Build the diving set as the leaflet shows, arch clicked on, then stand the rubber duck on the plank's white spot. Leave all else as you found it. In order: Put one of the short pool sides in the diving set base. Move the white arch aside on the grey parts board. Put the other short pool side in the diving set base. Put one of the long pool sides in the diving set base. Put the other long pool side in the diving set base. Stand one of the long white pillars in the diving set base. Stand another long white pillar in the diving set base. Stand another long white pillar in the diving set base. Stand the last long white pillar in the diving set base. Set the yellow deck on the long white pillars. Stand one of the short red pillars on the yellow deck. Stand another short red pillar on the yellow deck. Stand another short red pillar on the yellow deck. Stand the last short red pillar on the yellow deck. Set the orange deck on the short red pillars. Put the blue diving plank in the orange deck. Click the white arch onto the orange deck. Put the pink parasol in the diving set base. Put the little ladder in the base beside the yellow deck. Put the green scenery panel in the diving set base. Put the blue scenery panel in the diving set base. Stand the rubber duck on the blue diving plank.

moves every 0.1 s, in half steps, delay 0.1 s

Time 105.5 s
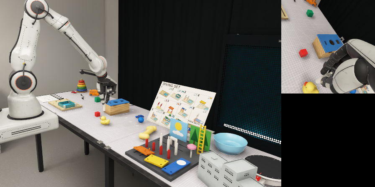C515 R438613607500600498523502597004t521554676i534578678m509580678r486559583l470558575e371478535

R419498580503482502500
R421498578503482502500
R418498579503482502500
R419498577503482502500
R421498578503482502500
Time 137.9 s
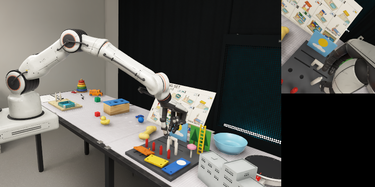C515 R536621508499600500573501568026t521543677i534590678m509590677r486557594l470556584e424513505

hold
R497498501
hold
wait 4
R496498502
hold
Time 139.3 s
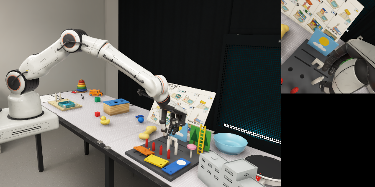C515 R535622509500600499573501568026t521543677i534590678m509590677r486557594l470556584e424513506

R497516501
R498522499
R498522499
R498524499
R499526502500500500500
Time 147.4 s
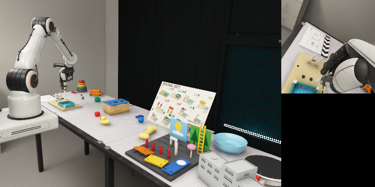C515 R346614699500600503448498585003t522555677i534578678m508580678r486560582l469559575e359498582

R484548516t499505498
R496552507
R502546501504500500500
R503534499
R501518498i500498499m500497498
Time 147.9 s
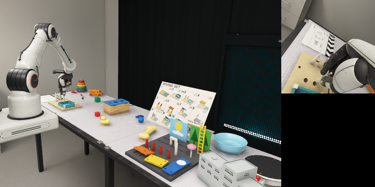C515 R343627703499600504446496584003t521554677i534578678m508580678r486560582l469559575e358505590

Rt500504499i500499499m500498499r500500501l501499501
Rr500499502l501499502
hold
hold
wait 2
R503498495
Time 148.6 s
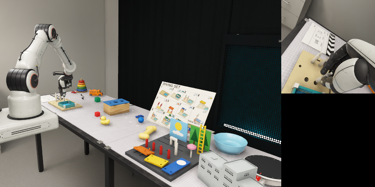C515 R343629703499600504446496584003t521555677i534578678m508580678r486559585l470557577e358506591

hold
hold
hold
R499500497495500497500
R499504497491500495500
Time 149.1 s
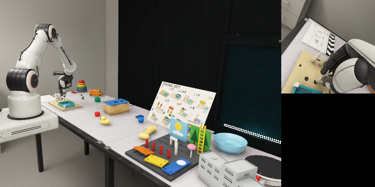C515 R343629702500600504446496584003t521555677i534578678m508580678r486559585l470557577e359506590

R498506499
R499504497
R499502497
R499504497
R499506497
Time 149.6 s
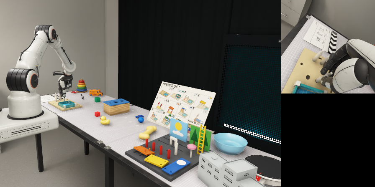C515 R343631702502600501446500584003t521555677i534578678m508580678r486559585l470557577e358508592

R501506498
hold
hold
hold
R499502497
R499506497
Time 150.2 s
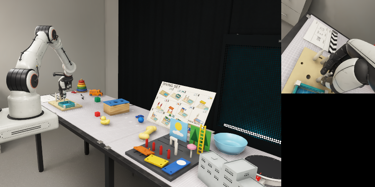C515 R343632703502600501446500584003t521555677i534578678m508580678r486559585l470557577e358509592

R499506497
R499504497t499503499m500498499r500500501
R499502497t500501500i500499500m500499500r500500501
Rt500499500i500501500m500501500r500500499
Rt500499500i500502500m500502500r500500499
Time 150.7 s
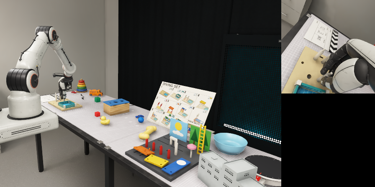C515 R343634703502600501446500584004t521554677i534578678m508581678r486559585l470557577e358509593

Rt500498500i500503500m500503500
Rt500497500i500503500m500503500
Rt500494500i500506500m500505500r500500501l500500501
Rt500491500i500509500m500508500r500499503l500499502
Rm500506500r499501505
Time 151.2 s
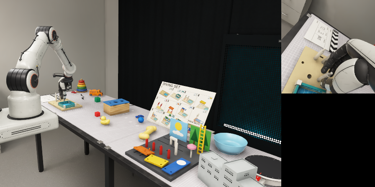C515 R343634703502600501446500584015t521549677i534584678m508586678r486559585l469557577e358509593

Rr499501505l500500502
Rr500500503l500500502
Rr500500502l500500502
Rr500499502l501500502
Rr500499502l501500502
Rl501500502
Rr500499502l500500502
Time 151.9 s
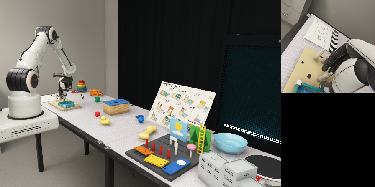C515 R343634703502600501446500584026t521543677i534590678m508591678r486558593l469556583e358509593

Rl500499502
R500496496
R500480496l501499501
R501460498
R502430497
R509410489
R527408470498506499500
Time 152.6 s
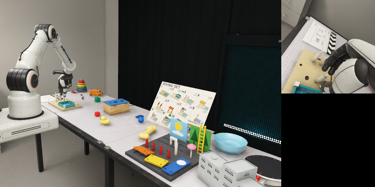C515 R343626702501600501446500584026t521543677i534590678m508591678r486557594l470555585e358505590

R549426450497510501500
R566458432499512502500m501499500
R576484424498514499500
R579500419498514499500
R582500418497514501500
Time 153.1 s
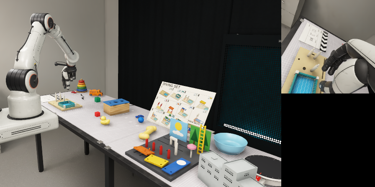C515 R357610689501600501454499589026t521543677i534590678m509590678r486557594l470555585e361492574

R580502417497514501500
R582502418498514499500
R580504417497516498500
R579502419496516500500
R579502419497514501500
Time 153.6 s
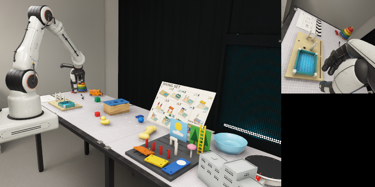C515 R379611667501600501467499594025t521543677i534590678m509590678r486557594l470555585e366484559

R583504417498516499500
R581504416497516498500
R579502419497516498500
R582502418497516498500
R580504417498516499500
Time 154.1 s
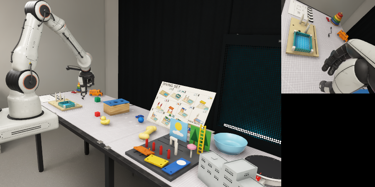C515 R400611645501600501482499598025t521543677i534590678m509590678r486557594l470555585e368480547

R581504416498516499500
R579504419497516498500
R583504417496516500500
R582504418496516500500
R582504418497516498500
